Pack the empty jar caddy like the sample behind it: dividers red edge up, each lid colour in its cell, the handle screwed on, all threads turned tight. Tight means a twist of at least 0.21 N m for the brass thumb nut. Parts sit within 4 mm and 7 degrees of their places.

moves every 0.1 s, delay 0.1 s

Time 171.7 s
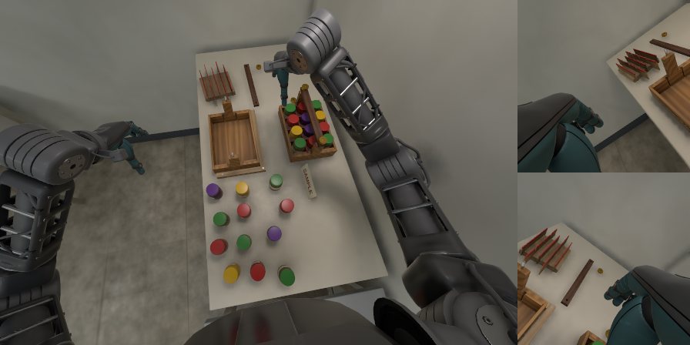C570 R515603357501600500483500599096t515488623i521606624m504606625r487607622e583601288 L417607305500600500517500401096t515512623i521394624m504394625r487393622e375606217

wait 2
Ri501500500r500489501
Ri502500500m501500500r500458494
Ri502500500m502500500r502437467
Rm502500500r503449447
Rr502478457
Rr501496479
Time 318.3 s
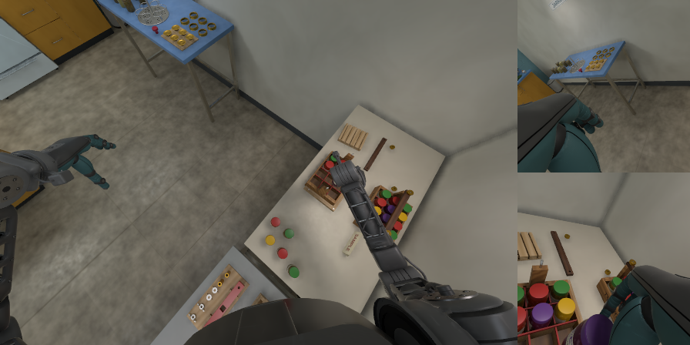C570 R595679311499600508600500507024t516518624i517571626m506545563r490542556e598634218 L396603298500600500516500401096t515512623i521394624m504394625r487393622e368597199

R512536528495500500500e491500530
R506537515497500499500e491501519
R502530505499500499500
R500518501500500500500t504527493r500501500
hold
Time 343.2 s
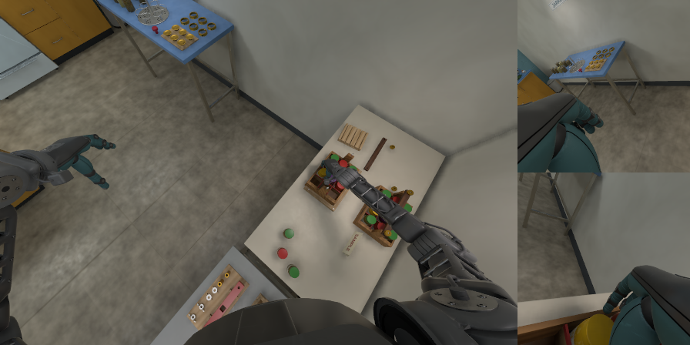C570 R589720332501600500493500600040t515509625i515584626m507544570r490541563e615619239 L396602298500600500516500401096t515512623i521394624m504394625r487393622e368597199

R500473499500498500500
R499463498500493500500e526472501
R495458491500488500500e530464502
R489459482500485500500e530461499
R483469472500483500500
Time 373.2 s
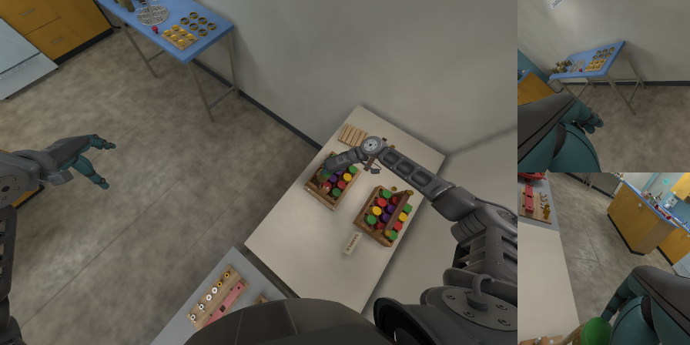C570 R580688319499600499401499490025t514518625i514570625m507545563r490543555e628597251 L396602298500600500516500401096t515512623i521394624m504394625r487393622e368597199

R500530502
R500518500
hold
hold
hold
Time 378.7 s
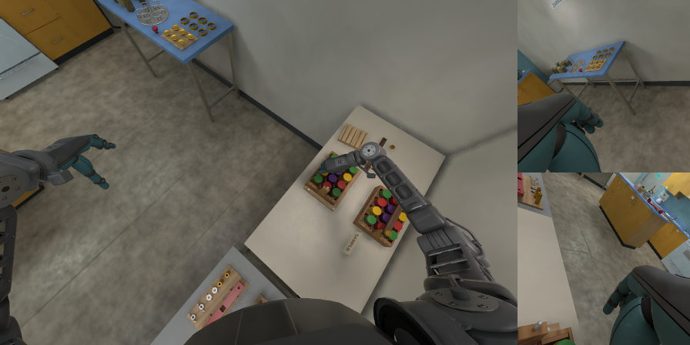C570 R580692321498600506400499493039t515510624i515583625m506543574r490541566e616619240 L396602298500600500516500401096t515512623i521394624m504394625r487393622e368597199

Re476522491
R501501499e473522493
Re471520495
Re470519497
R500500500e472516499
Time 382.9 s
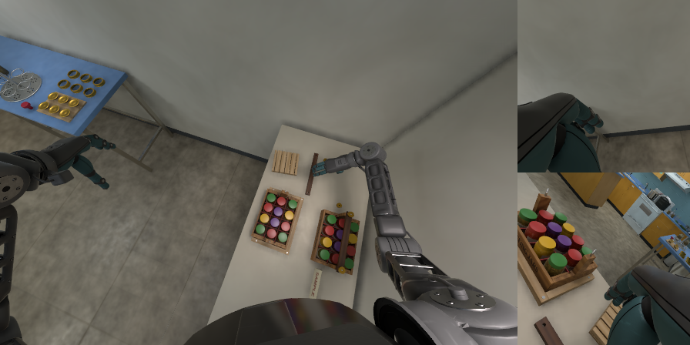C570 R582698318499600506400499492096t515488623i521606624m504606625r487607621e599638234 L397608294500600500517500401096t515512623i521394624m504394625r487393622e370602195

hold
hold
hold
R500499500 L500502500
Re501505499 L500506500e500506500
Re502510499 L500510500e500511500
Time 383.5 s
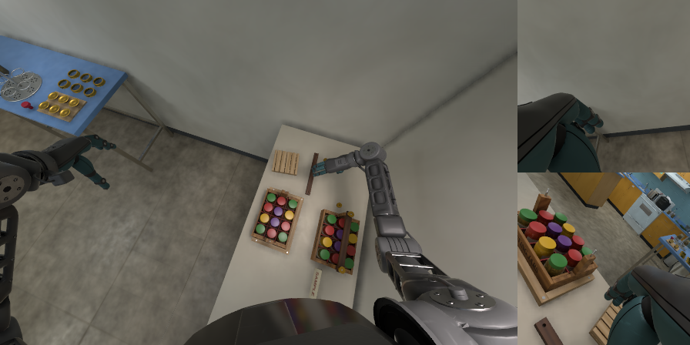C570 R582698318499600506400499492096t515488623i521606624m504606625r487607621e599638234 L398608294500600500517500401096t515512623i521394624m504394625r487393622e370602195

Re503515498 L500514500e499515501
Re504516498 L500516500e499516500
Re504517499 L500518500e500518500
Re504517499 L500518500e500518500
Re503516499 L500517500e500518500
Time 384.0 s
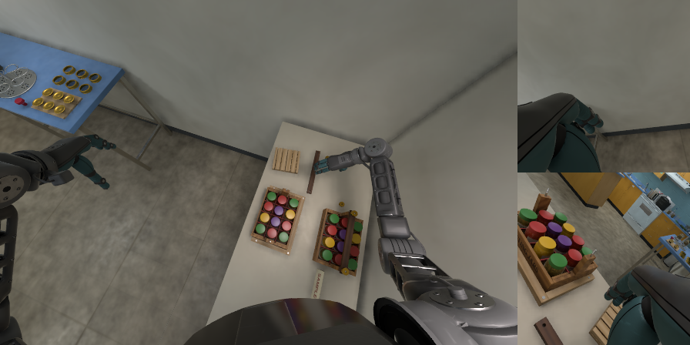C570 R582689320499600506400499493096t515488623i521606624m504606625r487607621e601636235 L398608296500600500517500401096t515512623i521394624m504394625r487393622e370601198

Re502514500 L500514500e500515500
R500501500e502511500 L500511500e500511500
Re501507500 L500507500e500507500
L500503500
R500500500
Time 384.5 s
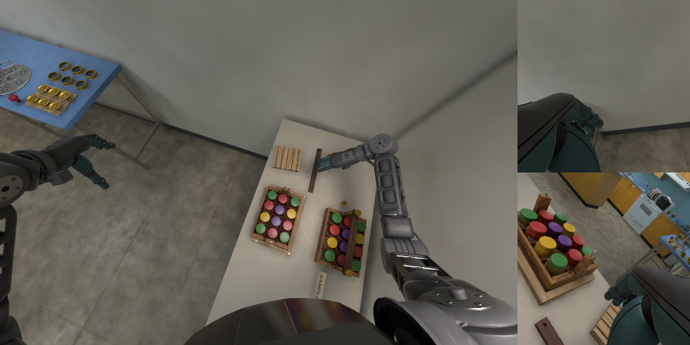C570 R585680319499600506400499492096t515488623i521606624m504606625r487607621e605634234 L401605295500600500517500401096t515512623i521394624m504394625r487393622e373599196

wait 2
R499500504500501500500t500508501i500493501m500492500r500491500
R498501508499502500500t500511501i500488501m500488500r500487500
R497503512499503500500t500515501i500486501m500489500r500488500
R497505514499503500500t500513500i500489500m500488500r500488500
R497509515498504500500t500512500i500489500m500488500r500488500
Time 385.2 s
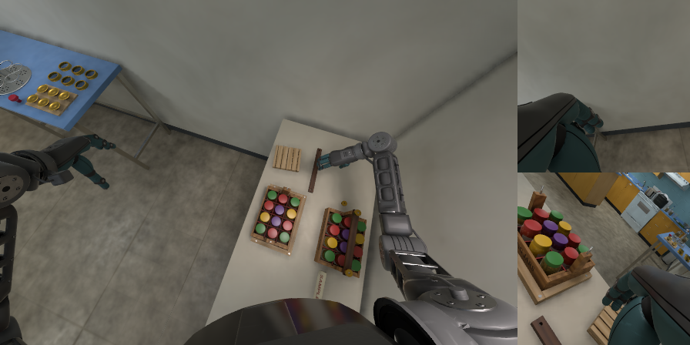C570 R584681322499600505400499495080t515499624i521594626m504596625r487595621e604634237 L401605295500600500517500401096t515512623i521394624m504394625r487393622e373600196

R497514515498505500500t500512500i500490500m500488500r500488500
R496519514498506500500t500512500i500489500m500488500r500488500
R497522511498506500500t500503500i500499500m500499500r500495500
R498523509498507500500t501512498i500493499m500497499r500496500
R498524507497508500500t500502500i500496500m500495500r500497500
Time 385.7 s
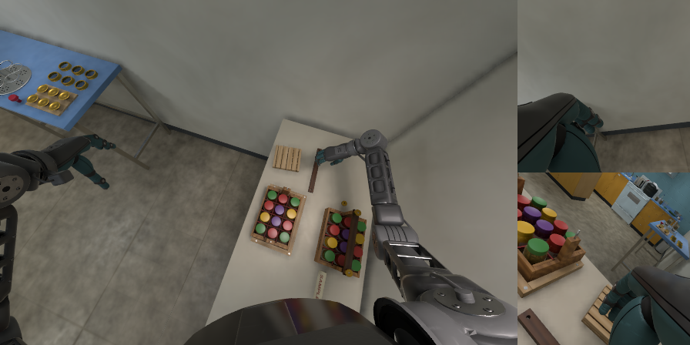C570 R583690330499600501400499506049t515516624i521579626m504580626r487578622e600633245 L401605295500600500517500401096t515512623i521394624m504394625r487393622e373600196

R498525505497509500500t500502500m500495500
R499526505497508500500t500499501m500499500
R500527504497508500500t500512498i500493499m500498499
R499526503497507500500t499500500i501500500m500499500
R499524502498506500500t500497500
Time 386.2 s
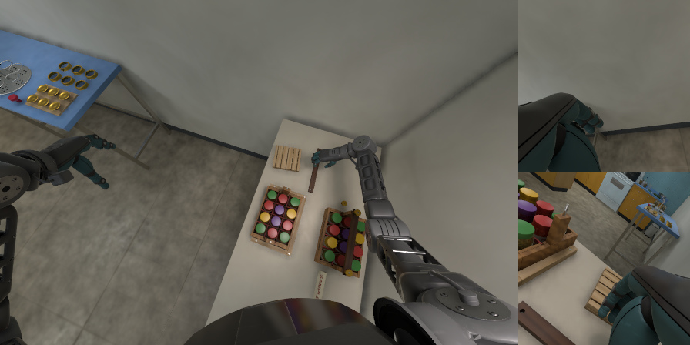C570 R582704332499600495402500521033t515525624i521571625m504575625r488575622e595633249 L401605295500600500517500401096t515512623i521394624m504394625r487393622e373599196

R500521501499506500500i500503500
R500517501499505500500
R500514500499503500500
R500511500499502500500
R500508500499502500500
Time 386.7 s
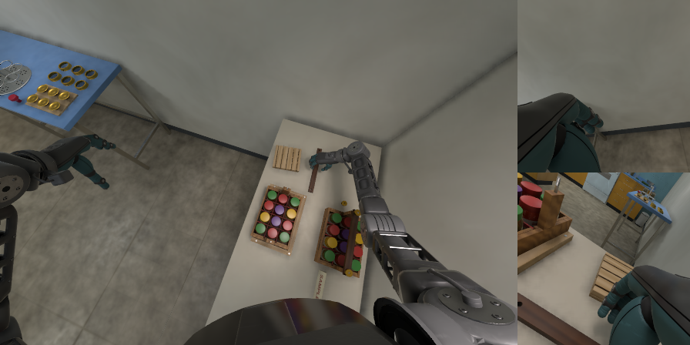C570 R582714333498600492404500529040t515519624i521574625m504575625r488575622e593633252 L401605295500600500517500401096t515512623i521394624m504394625r487393622e373599196

hold
hold
R500500500
hold
R500501500
R500507499
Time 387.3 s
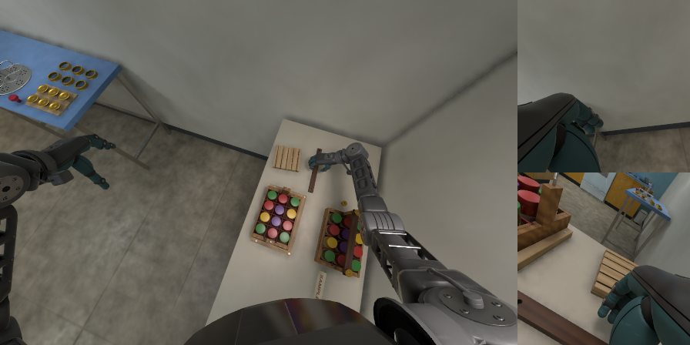C570 R582716333498600492405500530040t515519624i521574625m504575625r488575622e593633253 L401605295500600500517500401096t515512623i521394624m504394625r487393622e373600196

R499513498
R498515499501500500500
R499515500
R500514500
R500512500
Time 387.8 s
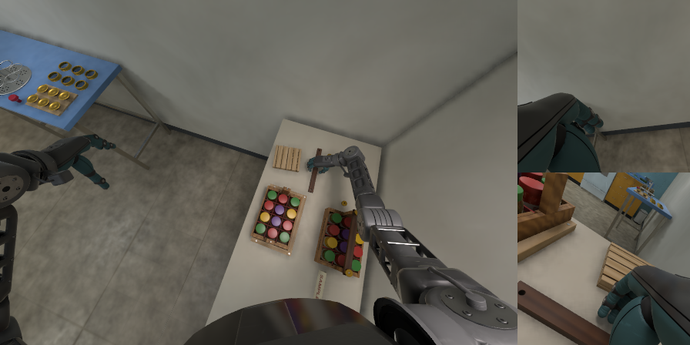C570 R582722332498600492405500530040t515519624i521574625m504575625r488575622e591632256 L401605295500600500517500401096t515512623i521394624m504394625r487393622e373600196

R499507500
R499503500
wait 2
Rt500505500i500496500m500496500r500495500
hold
Ri500496500m500496500r500495500
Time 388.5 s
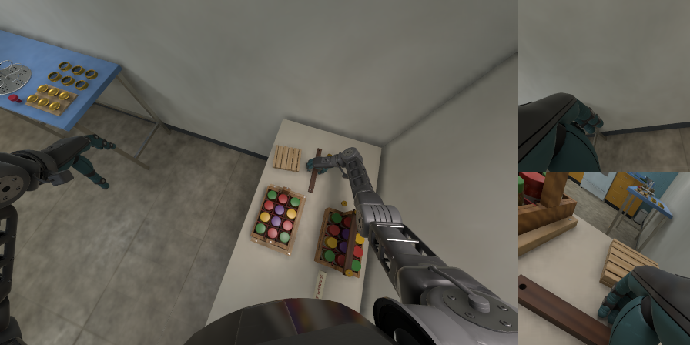C570 R582725332498600493405500530038t515520624i521573625m504574625r487574622e590630259 L401605295500600500517500401096t515512623i521394624m504394625r487393622e373600196

Rt500504500i500496500m500496500r500495500
Ri500496500m500496500r500495500
Rt500504500i500496500m500496500r500495500
Rt500504500i500496500m500496500r500495500
Rt500504500i500496500m500496500r500495500
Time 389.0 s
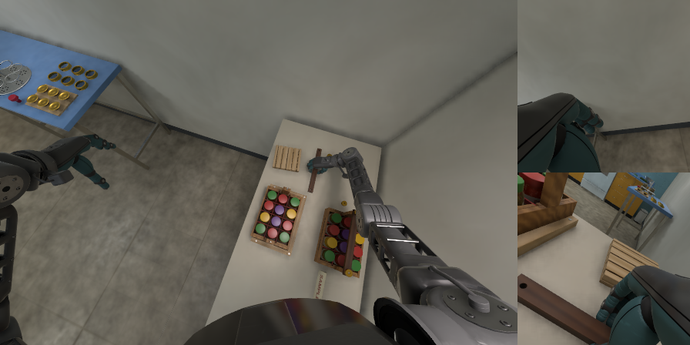C570 R582725332498600492405500530027t515525624i521566625m504567625r488565622e590630259 L401605295500600500517500401096t515512623i521394624m504394625r487393622e373600196

Rt499500500i500496500m500496500r500500499
Ri500501500m500496501r500501500
Rt500505499i500498499m500501500r500499500
Rt501513497i500494498m500499499r500499500
Rt502521494i500490497m500497498r500497499
